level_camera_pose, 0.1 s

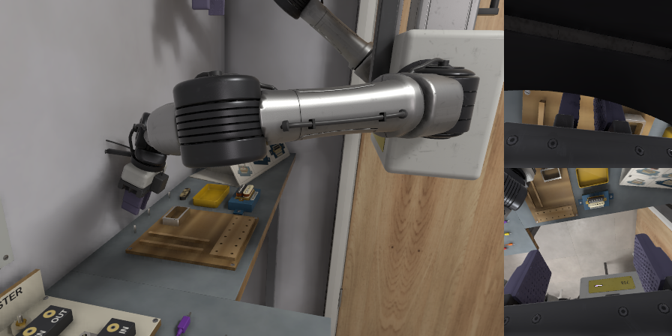R -101 -106 862, 0 100 0, 22 0 98, 94. L -249 313 687, -36 93 8, 22 0 98, 18. Base. Camera 381, 1 31 95, 100 -3 0
R475474465500600500522500598094 L438578422464593508522500598018 B500500500

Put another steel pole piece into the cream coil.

R475473465 L436583420463593508522500598018
